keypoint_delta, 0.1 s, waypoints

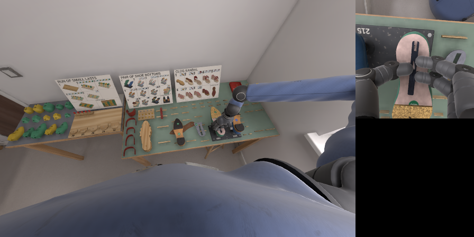R 320 839 386, 0 100 -2, -99 0 -15, 3, tips 0 -15 159, 15 10 160, -15 11 158. Base. Camera 943, 0 87 49, 100 0 0

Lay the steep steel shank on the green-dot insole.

R501502500495500498504500500t500499500i500498499m500499500 B500501500
